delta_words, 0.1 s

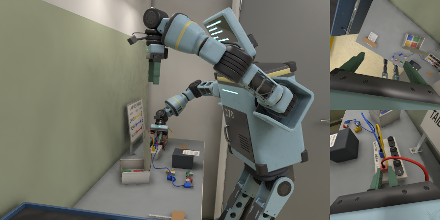R -26 476 1655, -11 66 -75, -99 0 15, 17. L -39 55 992, 0 100 0, -19 0 98, 110. Base. Camera 542, 1 16 99, 100 -5 0

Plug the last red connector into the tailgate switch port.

R up 3 away 1 open 11 L down 1 tipaway 0 B500500500
